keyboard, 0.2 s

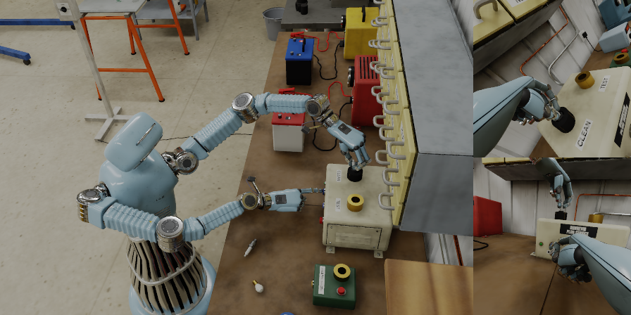R 123 1246 1122, 27 79 55, 96 -24 -13, 0, tips 34 119 86, 32 167 127, 6 62 69, -10 58 62, -21 57 57. L 309 1070 1105, 7 100 -4, -72 8 69, 0, tips 17 -77 126, 25 -95 127, 6 -93 126, -10 -64 58, -22 -62 51. Camera 1283, -7 67 74, 100 10 0

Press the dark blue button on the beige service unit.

L> a1 f1 w4 k2 q1 l1 x1
